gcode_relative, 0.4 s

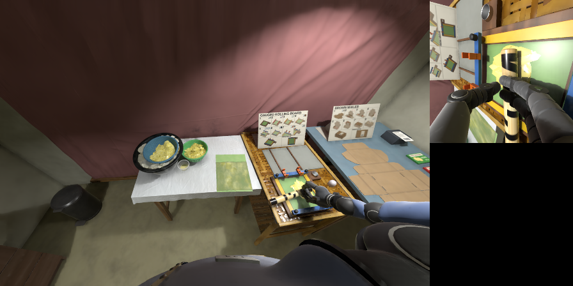R 454 -637 85, 66 -1 -75, -75 0 -66, 0, tips 0 -13 175, 15 5 177, -15 7 177. Base. Camera 132 -23 934, 69 -10 -72, -16 -99 -1

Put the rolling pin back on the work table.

G91 G1 X-1.8 Y10.9 Z14.4 A0.2 B12.2 C0.0 S31.3
M100 (thumb) 0.0 -20.1 1.5
M100 (index) 0.0 22.3 0.3
M100 (middle) 0.0 20.6 0.5
